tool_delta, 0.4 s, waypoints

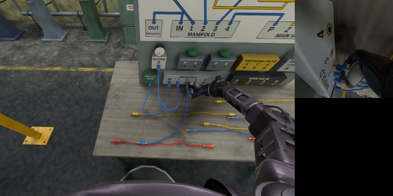R 216 576 472, -81 2 59, -5 99 -10, 4, tips 13 27 91, 15 48 92, 6 38 52, -9 37 46, -18 36 42. Base. Head 2 56. Camera 1445, 0 83 56, 100 0 0

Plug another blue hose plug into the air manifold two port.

R514498504499500501496t505525483i506477481m500500500r500499500l500500499 B500500500
